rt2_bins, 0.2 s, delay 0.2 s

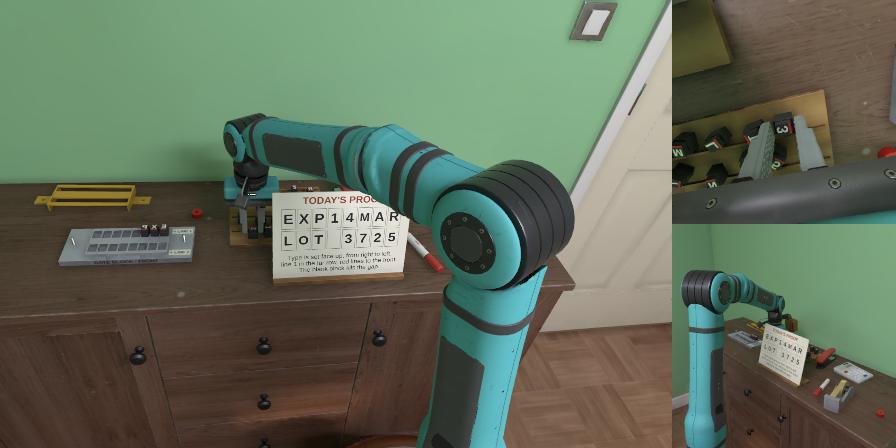R 560 373 41, 0 0 -100, -12 99 0, 24. Camera -249 284 745, 76 -9 -64, -4 -99 9

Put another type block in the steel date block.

0 128 128 128 128 128 128 255
